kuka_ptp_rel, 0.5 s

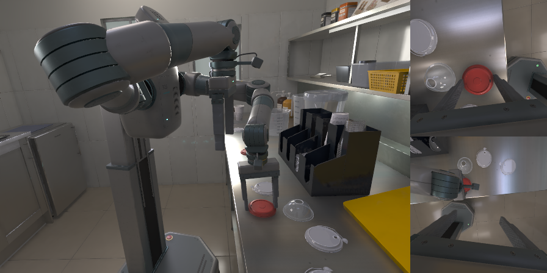R joints 112 63 -90 132 -69 98 -110, 424 -307 303, 0 0 -100, 0 -100 0, 128. L joints 85 -11 -106 81 -98 76 19, 520 -195 20, 8 2 -100, -97 -24 -8, 89. Torso joints 755. Base. Camera 543 -890 494, -28 91 -30, 96 27 -6

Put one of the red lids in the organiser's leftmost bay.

R: PTP_REL {A1 0.02, A2 -0.09, A3 0.00, A4 -0.01, A5 0.02, A6 0.00, A7 0.08}
L: PTP_REL {A1 6.00, A2 10.42, A3 3.27, A4 12.27, A5 3.11, A6 2.85, A7 0.44}
L: GRIP(87.0)
